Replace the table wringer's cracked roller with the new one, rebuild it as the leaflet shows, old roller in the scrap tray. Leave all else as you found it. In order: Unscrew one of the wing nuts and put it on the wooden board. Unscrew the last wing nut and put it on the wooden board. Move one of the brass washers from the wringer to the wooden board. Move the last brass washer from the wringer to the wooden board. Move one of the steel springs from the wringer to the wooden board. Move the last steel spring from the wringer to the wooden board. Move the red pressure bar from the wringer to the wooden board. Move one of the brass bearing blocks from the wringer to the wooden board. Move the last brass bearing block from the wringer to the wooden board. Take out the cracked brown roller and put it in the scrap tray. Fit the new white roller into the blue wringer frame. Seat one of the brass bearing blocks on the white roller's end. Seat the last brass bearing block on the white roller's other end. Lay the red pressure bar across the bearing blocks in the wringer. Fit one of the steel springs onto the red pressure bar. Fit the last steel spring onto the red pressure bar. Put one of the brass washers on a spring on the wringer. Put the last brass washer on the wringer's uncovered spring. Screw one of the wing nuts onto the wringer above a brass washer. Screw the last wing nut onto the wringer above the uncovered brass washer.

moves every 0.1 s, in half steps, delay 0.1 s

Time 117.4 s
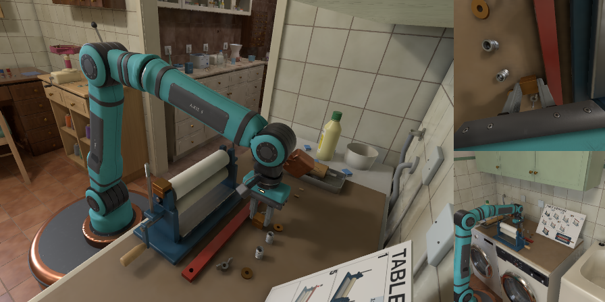C529 R532624367500600500418500557032

R498496502
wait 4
R498476502
R498452504
R495414509
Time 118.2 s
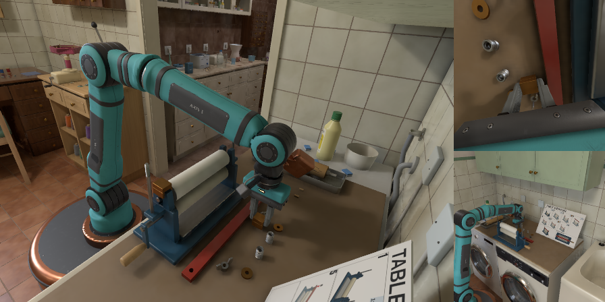C529 R532623367500600500418500557032

R490384517
R478368534
R468366549
R461368560
